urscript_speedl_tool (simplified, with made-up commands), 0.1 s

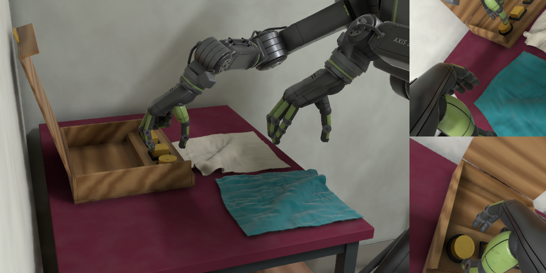R -81 454 1082, 1 100 -1, -100 1 -7, 52, tips 15 13 125, 24 81 126, 7 81 126, -10 41 65, -22 40 59. L 189 373 936, 0 100 0, 100 0 -3, 80, tips 15 0 124, 21 -94 125, 4 -95 125, -12 -95 122, -28 -96 107. Base. Camera 546, 0 37 93, 100 -1 0

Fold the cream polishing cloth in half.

right: speedl(in_tool([0.001, -0.001, -0.033, 0.00, 0.00, 0.00]), a=5)
right: rq_move(116)
right: set_thumb([0.000, 0.000, 0.000])
right: set_index([0.000, 0.000, 0.000])
right: set_middle([0.000, 0.000, 0.000])
right: set_ring([0.000, 0.000, 0.000])
right: set_little([0.010, -0.011, 0.003])
left: speedl(in_tool([0.000, 0.000, 0.000, 0.00, 0.00, 0.00]), a=5)
left: rq_move(41)
left: set_thumb([0.000, 0.000, 0.000])
left: set_index([0.000, 0.000, 0.000])
left: set_middle([0.000, 0.000, 0.000])
left: set_ring([0.000, 0.000, 0.000])
left: set_little([0.000, 0.000, 0.000])
set_base([0.000, 0.000, 0.00])
